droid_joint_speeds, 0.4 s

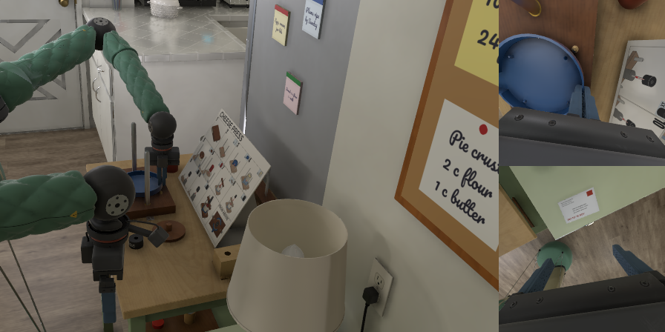R joints 20 115 -12 124 115 -85 26, 497 -548 303, 0 0 -100, 0 -100 0, 110. L joints 112 55 -124 127 -89 71 -21, 605 248 51, 0 0 -100, 100 2 0, 3. Torso joints 590. Base. Camera 564 -1275 968, 19 86 -48, 98 -17 9

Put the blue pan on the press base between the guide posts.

[0.00, 0.00, 0.00, 0.00, 0.00, 0.00, 0.00, 0.00, -0.02, 0.00, 0.01, 0.00, -0.02, 0.00, 0.00, 1.00, 0.000, 0.000, 0.000, 0.000]
